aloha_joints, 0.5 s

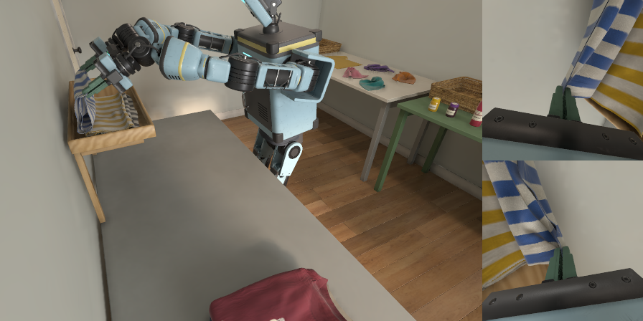R joints 114 8 -98 47 62 -51 -39, 767 -103 1291, 88 1 -48, 48 1 88, 3. L joints 112 20 -91 54 59 -52 -44, 766 185 1295, 88 -1 -48, -48 0 -88, 3. Torso joints 515. Base. Camera 715 1144 1611, -36 -75 -56, -90 44 0
[1.956, 0.346, -1.587, 0.948, 1.032, -0.905, -0.771, 0.03, 1.995, 0.143, -1.713, 0.816, 1.074, -0.888, -0.675, 0.03, 0.515, 0.000, 0.000, 0.000]

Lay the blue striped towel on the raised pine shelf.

[1.972, 0.411, -1.614, 1.090, 1.111, -1.016, -0.744, 0.00, 2.001, 0.211, -1.696, 0.969, 1.135, -1.014, -0.659, 0.00, 0.515, 0.000, 0.000, 0.000]
